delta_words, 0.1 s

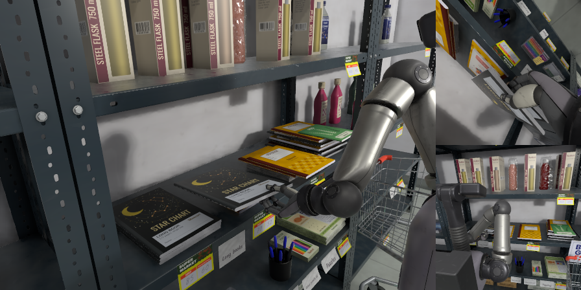R 109 347 671, -61 -24 75, -15 97 18, 5, tips 13 39 103, 17 55 105, 3 56 104, -10 55 102. Base. Camera 459, -2 32 95, 100 5 0

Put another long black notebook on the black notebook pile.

R right 1 up 2 near 1 tipleft 1 close 5t504528482i500481493m500492497r500496499 B482545499
